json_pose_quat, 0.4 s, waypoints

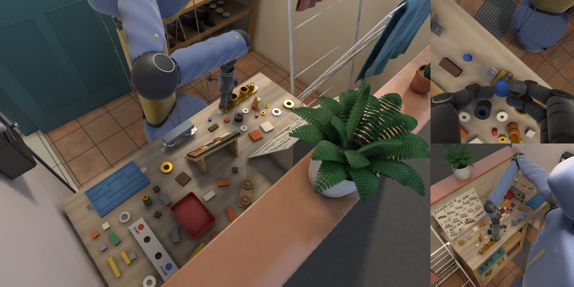R 458 -286 52, -1 0 -100, -15 99 0, 22, tips 0 -25 158, 15 21 160, -15 18 160. Base. Camera 721 -1112 1009, -19 51 -84, 93 36 1
{"arm": {"position": [0.458, -0.286, 0.052], "rotation": [0.004, 0.077, -0.997, 0.000], "gripper": 0.022, "thumb": [0.000, -0.025, 0.158], "index": [0.015, 0.021, 0.160], "middle": [-0.015, 0.018, 0.160]}, "base": [0.000, 0.000, 0.000]}

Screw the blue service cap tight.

{"arm": {"position": [0.457, -0.286, 0.050], "rotation": [0.004, -0.318, -0.948, -0.001], "gripper": 0.007, "thumb": [0.000, -0.012, 0.153], "index": [0.015, 0.009, 0.155], "middle": [-0.015, 0.009, 0.156]}, "base": [0.000, 0.000, 0.001]}
